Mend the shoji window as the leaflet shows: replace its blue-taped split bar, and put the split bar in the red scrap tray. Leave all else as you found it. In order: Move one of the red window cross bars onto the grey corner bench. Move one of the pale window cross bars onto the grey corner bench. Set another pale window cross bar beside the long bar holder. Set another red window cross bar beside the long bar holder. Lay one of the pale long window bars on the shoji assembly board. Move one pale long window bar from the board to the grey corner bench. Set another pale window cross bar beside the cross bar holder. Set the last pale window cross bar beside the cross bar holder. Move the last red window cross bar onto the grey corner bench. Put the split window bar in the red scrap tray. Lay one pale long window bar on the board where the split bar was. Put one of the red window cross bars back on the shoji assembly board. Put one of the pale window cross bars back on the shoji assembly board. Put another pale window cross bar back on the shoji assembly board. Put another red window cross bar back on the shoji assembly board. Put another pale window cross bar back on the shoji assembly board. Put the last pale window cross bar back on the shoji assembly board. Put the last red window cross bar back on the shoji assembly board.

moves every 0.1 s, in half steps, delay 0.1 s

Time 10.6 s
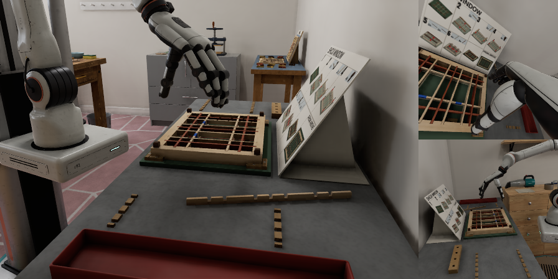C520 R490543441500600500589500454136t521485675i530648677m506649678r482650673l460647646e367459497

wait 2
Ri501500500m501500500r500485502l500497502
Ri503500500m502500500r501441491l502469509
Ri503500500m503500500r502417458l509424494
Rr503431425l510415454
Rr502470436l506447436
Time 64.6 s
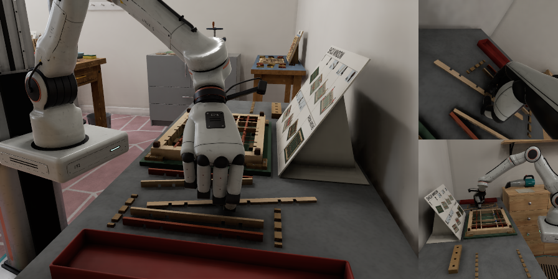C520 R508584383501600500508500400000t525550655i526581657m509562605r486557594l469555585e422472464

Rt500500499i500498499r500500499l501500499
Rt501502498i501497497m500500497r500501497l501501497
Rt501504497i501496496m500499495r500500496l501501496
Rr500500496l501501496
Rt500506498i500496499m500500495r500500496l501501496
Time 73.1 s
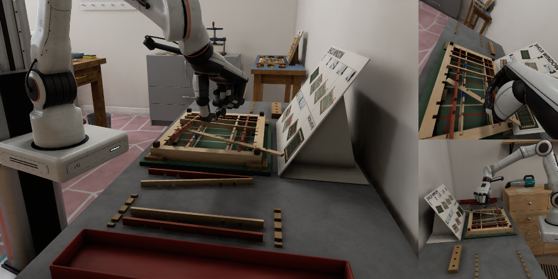C520 R505562448503600504562495578000t524557654i527574657m509563590r486559581l469559573e407464472

Rm500501499
Rt501501502i500499502m500499502r499501499
Rt500486515i497519517m499495519r499500501
Rt498460523i501548523m498513561r500498503l501499502
Rt497440519i502561516m497556582r500497509l501499504
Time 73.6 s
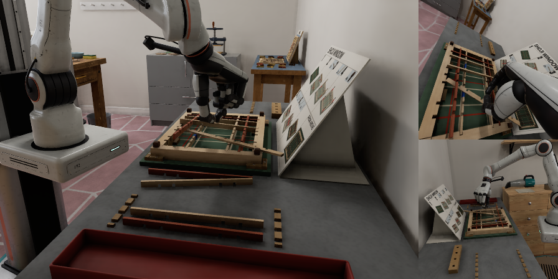C520 R505562448503600504562495578002t524549664i524586670m509559602r486560580l469559572e407464472

Rt498446506i505544504m499589563r500498506l501499507
Ri507523497m502571524r500497506l501497509
Rt500486497i506512497m503533502r500498505
Rm502509499r500500503
Rr500501502l500500502
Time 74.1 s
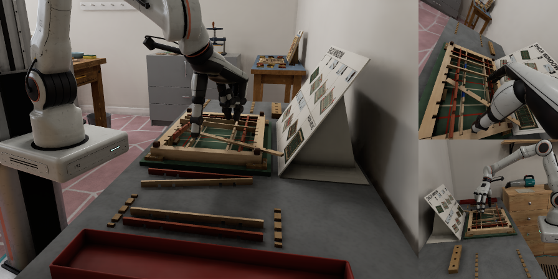C520 R505562448503600504562495578136t522486676i533644678m509646678r486555591l470555583e407464472

Rt500506501i501499500m500497500r500501503
R497500501t500513501i500492500m500491499
Rt500516501i500489500m500489500
R499500502t499512500m500488500
R499502502t499512500i500492499m500487500
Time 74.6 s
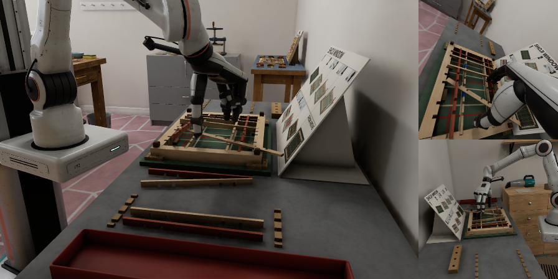C520 R505562448503600504562495578112t522502677i533635678m509636678r486557594l470556584e407464472

Rt500513500i500489500m500488500
Rt500513500i500488500m500488500
R498500499t500511500i500488500m500488500
R498502499t500509500i500488500m500488500
Rt500509500i500488500m500488500
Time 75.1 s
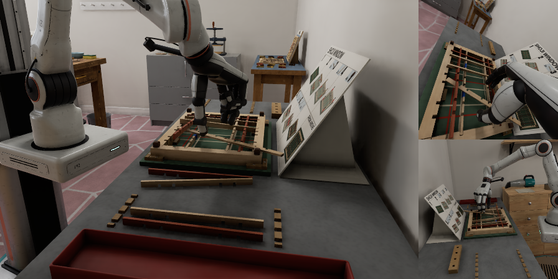C520 R505563448503600504562495578079t521518677i533619678m509618678r486557594l470556584e407464472

R497502501t500508500i500488500m500488500
Rt500509500i500488500m500488500
R497500501t500509500i500488500m500488500
R497500501t500509500i500488500m500488500
R497502501t500510500i500488500m500488500
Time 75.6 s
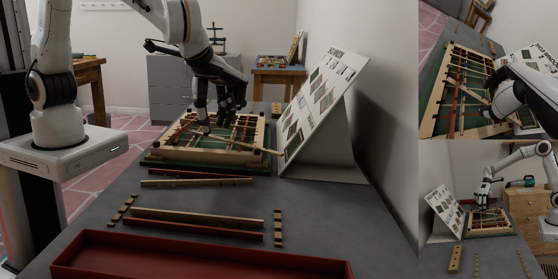C520 R505563448503600504562495578045t521532677i533599678m509598678r486557594l470556584e407464471

Rt500510500i500495500m500495500
Rt500505500i500495500m500496500
R500500500t500502499i500497499m500497499r500501499
R500502500t500501500i500498500m500498500r500501500
Rt500501500
